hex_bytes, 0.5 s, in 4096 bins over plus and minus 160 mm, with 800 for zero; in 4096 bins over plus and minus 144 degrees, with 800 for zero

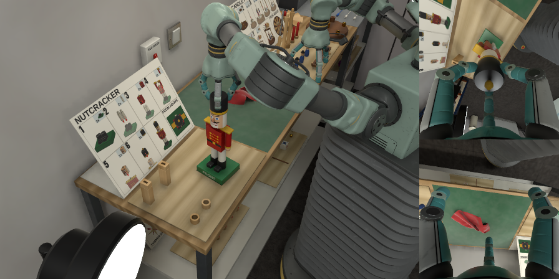R 355 689 1168, 0 100 0, -80 0 -60, 142, tips 0 -82 147, 71 41 147, -71 41 147. L 23 629 888, 0 100 1, 90 0 43, 46, tips 0 30 146, 27 -16 146, -27 -16 146. Base. Camera 931, 0 66 75, 100 1 0

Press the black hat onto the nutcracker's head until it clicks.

8008008008008008000008008008008008008008008008007FE8077E2800800800A618009498819A17138DC65F7078D4800800800
